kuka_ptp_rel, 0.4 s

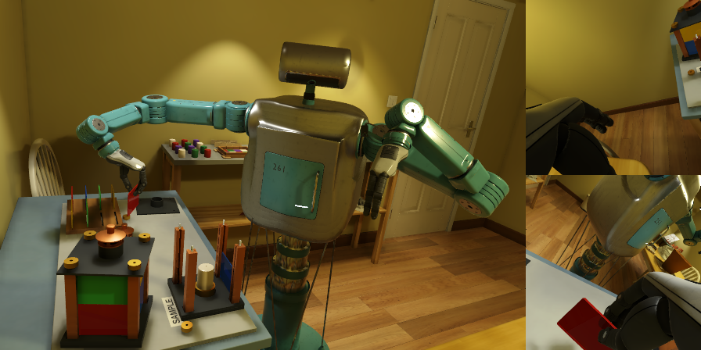R joints 89 78 -90 84 127 -98 -112, 366 -433 945, -4 6 -100, -46 89 7, 0, tips 15 40 124, 23 53 125, 7 52 125. L joints 62 66 -18 143 76 -109 58, 379 285 1100, 0 0 -100, -100 0 0, 96, tips 15 12 123, 21 -106 124, 4 -106 125. Torso joints 289. Base. Camera 1226 361 1384, -88 -37 -29, -42 90 11

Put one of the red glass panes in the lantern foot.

R: PTP_REL {A1 4.23, A2 -0.96, A3 2.01, A4 16.23, A5 0.65, A6 19.54, A7 32.70}
L: PTP_REL {A1 -0.13, A2 0.03, A3 -0.02, A4 0.03, A5 -0.09, A6 0.08, A7 0.00}
